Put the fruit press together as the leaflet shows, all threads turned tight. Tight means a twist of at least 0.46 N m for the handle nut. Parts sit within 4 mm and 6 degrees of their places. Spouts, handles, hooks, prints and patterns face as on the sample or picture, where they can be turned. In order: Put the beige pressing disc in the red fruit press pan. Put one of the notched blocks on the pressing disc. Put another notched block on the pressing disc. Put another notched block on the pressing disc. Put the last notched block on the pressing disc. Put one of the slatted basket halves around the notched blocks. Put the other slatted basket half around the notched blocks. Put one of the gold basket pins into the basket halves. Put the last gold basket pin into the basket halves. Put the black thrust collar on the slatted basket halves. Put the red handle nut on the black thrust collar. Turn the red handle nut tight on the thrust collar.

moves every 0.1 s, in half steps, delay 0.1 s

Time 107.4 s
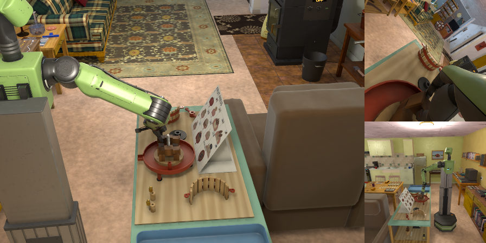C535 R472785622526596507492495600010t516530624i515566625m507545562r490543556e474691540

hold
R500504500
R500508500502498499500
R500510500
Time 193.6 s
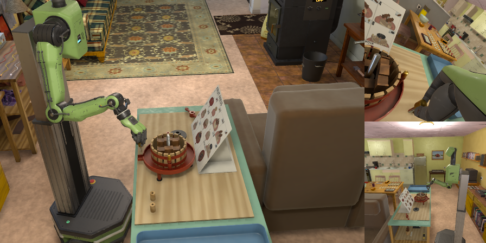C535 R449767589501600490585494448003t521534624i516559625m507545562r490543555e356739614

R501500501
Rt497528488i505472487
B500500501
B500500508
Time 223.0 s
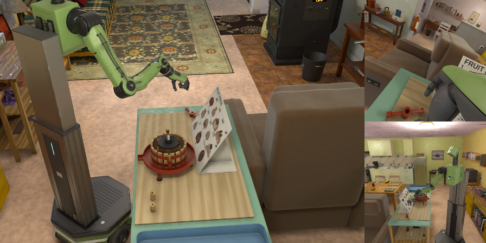C535 R499775725506599516600494500033t515514625i515580626m507544574r490540566e429731654

R545586513486474496500
R541588511486472496500
R540584509485472494500
R541576507485472494500
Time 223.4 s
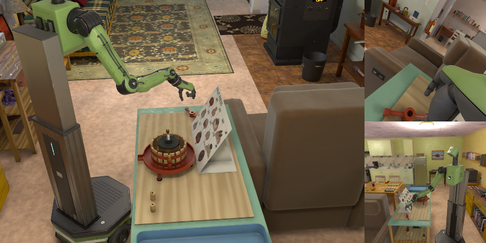C535 R508794728505600507598494520033t515513625i515580626m507544574r490540566e430733665

R531564505490478493500
R516552503493484497500
R506528501496492498500
hold
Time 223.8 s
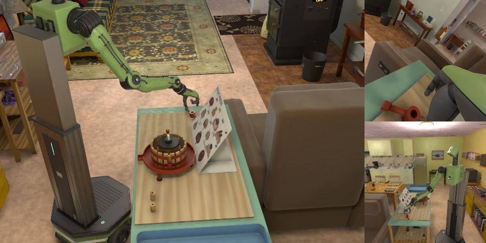C535 R513806729508600500594493534033t515513625i515580626m507544574r490540566e433732675

hold
hold
hold
hold
R501500498
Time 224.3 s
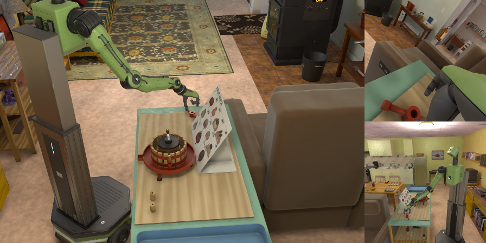C535 R513806728508600500594492534033t515513625i515580626m507544574r490540566e434732676

hold
hold
hold
R500520500
R500540500501498503500
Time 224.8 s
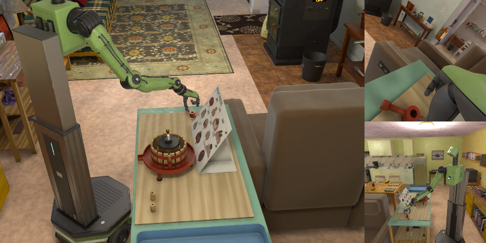C535 R513806728508600500594492534033t515513625i515580626m507544574r490540566e434732676

R499544502
R499538502
R502530501
R501522498502500501500
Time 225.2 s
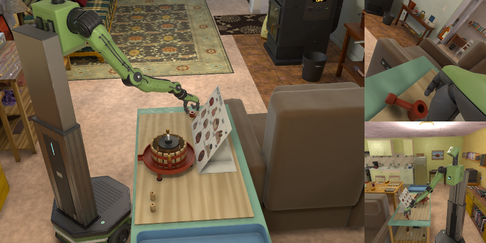C535 R513816728507600501593493535033t515513625i515580626m507544574r490540566e436730684

R500512500
R500504500500500500500
R500500500
Rt500505500i500496500
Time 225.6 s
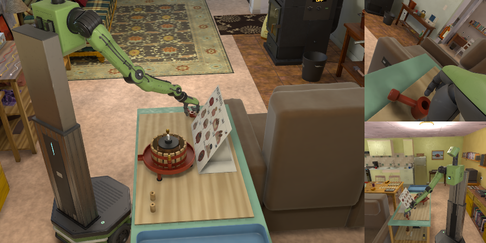C535 R513818728506600502593493535033t515513625i515580626m507544574r490540566e437730686

Rt500506500i500495500
Ri500495500
Rt500505500i500495500
Rt500505500i500494500
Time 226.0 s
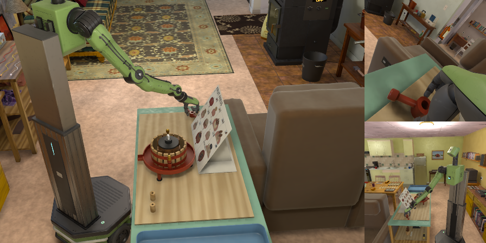C535 R513818728506600502593493535025t516519625i515575626m507544574r490540566e437730685

Rt500505500i500494500
Rt500506500i500494500
Rt499506500i499494500
Rt499502499i499498499
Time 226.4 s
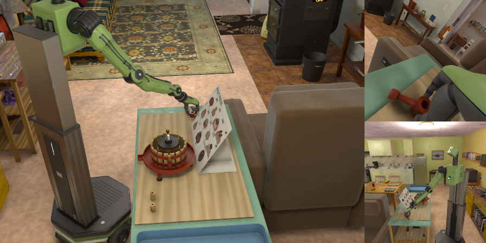C535 R513818728506600501593493535017t516524625i515569626m507544574r490540566e437730685

Rt501518495i502483495m500500499r500500499
Rt503534486i506467486m500500497r500500497
Rt506545478i509458477
Rm500500497r500500497
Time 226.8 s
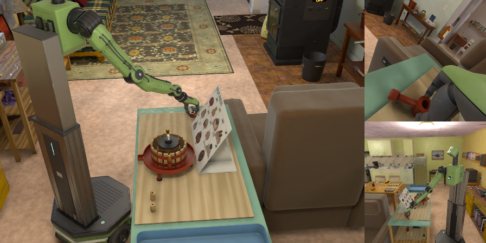C535 R513818728506600501593494535014t515526624i515567625m507544573r490540565e437730685

Ri508457477m500500497r500500497
Rm500500497
Rt505542479m500500497r500500497
hold
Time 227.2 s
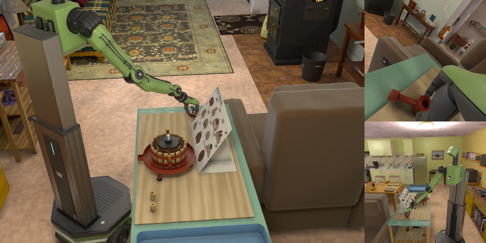C535 R513818728506600501593493535012t515528624i515568625m507544568r490540561e437730685

Rm500500497r500501497
hold
R497496501m500500497r500501498
hold
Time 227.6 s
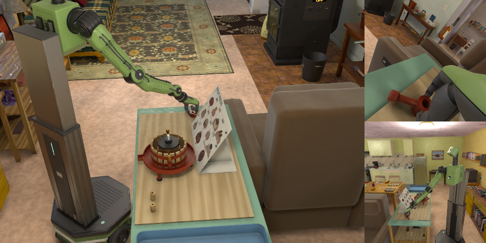C535 R513818728506600501593493535012t515528624i515568625m507544565r490541558e437730685

hold
Rt506541479m500501499r500501499
hold
hold
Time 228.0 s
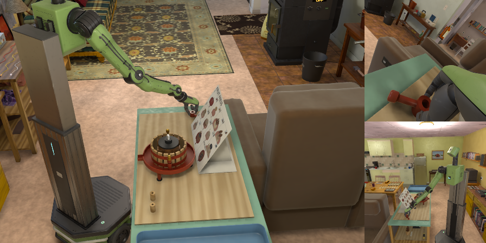C535 R513818728506600502593493535013t515528624i515568625m507544563r490542557e437730685

R500488500
R499478502
R498464504499500497500
R493450512
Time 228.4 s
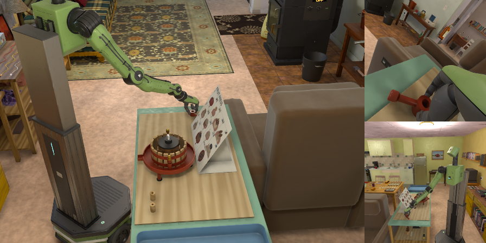C535 R513816728507600501593493535013t515529624i515568625m507545563r490542556e436731683

R480440535498494499500
R465438559498488499500
R452436569497484501500
R447434566497484501500
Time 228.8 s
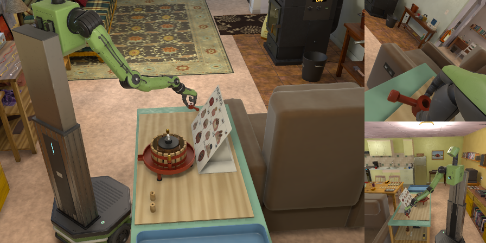C535 R510805735507600501592493539013t515529624i515568625m507545563r490542556e432733678

R442432562498484499500
R442430558500484500500
R442428558500484500500
R446428557500484500500
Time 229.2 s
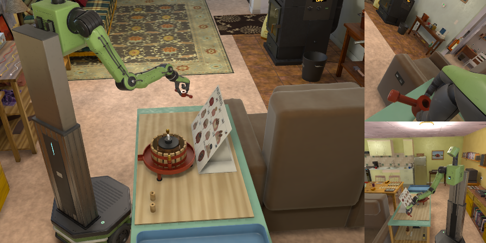C535 R499791747507600500587494550013t515529624i515568625m507545563r490542556e426736679

R446426557501486503500
R445424555501486503500
R443424549502486501500
R442426542502484501500
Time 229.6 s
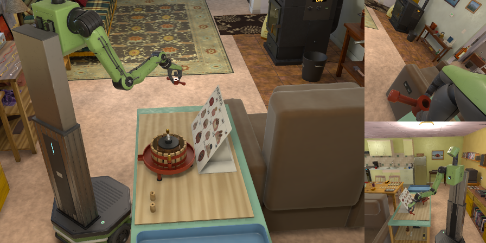C535 R488776759506600501581494559013t515529624i515568625m507545563r490542556e422737684

R448438534502486501500
R458456527502490501500
R473478517502494501500
hold
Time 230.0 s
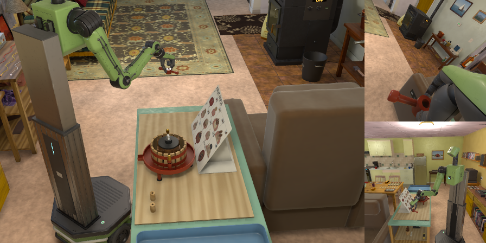C535 R477763766506600503575494566013t515529624i515568625m507545563r490542556e418738689

hold
hold
Rt507540480i509455476r500501500
hold
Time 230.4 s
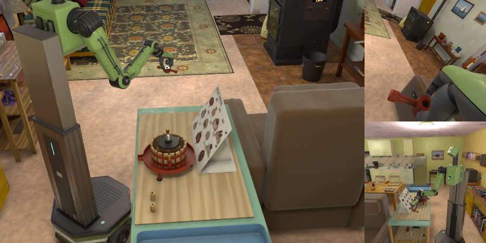C535 R476762767506600504574493567013t515529624i515568625m507545563r490542556e417738690

hold
R497498501500500500500
hold
R498498499
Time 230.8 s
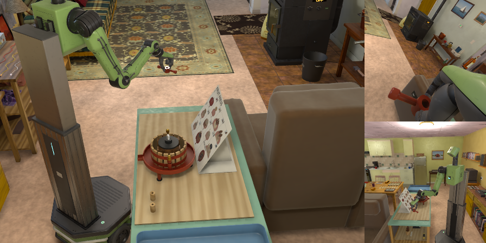C535 R476762767506600504574493567013t517528624i515568625m507545563r490543556e417738690

hold
hold
B500500504
B500500514
B500500530
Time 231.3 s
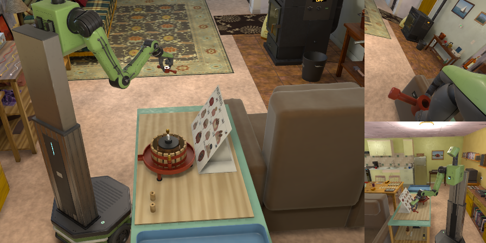C535 R475762767505600504573493568013t517528624i515568625m507545563r490543556e417739690

R498498504t503540480 B500500546
B500500558
B500500567
R497498501 B500500573
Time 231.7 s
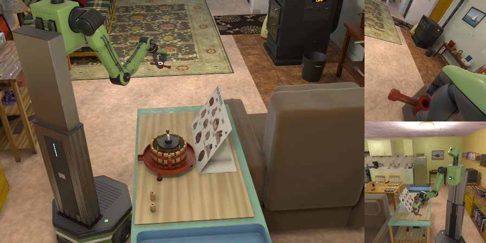C535 R463762785505600504563494577013t515529624i515568625m507545563r490543556e416738698

R497498501500500500500 B500500575
B500500572
B500500567
B500500558
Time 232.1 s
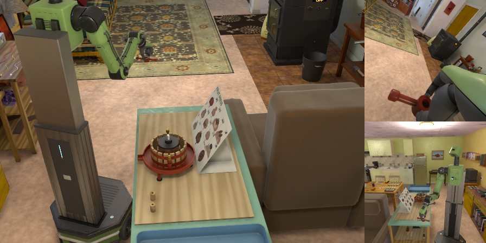C535 R440763807504600505546494589013t515529624i515568625m507545563r490543556e412738713

B500500546
R500496497 B500500531
R502496496 B500500516
R502498496 B497500504
